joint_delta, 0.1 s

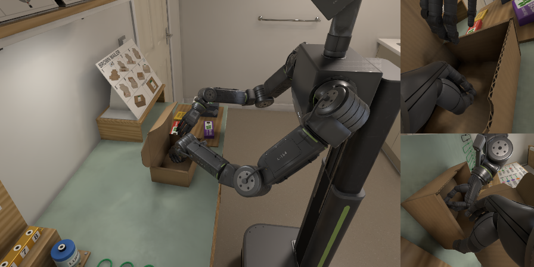R joints 22 31 -26 98 63 -57 -68, 546 -127 941, 49 8 -87, 11 98 15, 49, tips 12 9 105, 17 71 105, 3 70 105, -10 70 102, -23 72 91. L joints 37 11 -49 73 47 -51 -10, 547 -36 863, -4 -15 -99, -67 74 -8, 0, tips 11 -33 100, 19 -39 104, 3 -37 102, -10 -39 100, -23 -44 92. Torso joints 819. Base. Camera 346 826 1599, 11 -82 -56, -99 -13 -1

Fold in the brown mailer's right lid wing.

R525508523493527447581499t500500500i500499500m500500500r500500500l500500500 L497497499483508508489500t500499500i500501500m498494504r500497502l500499500 B500500500
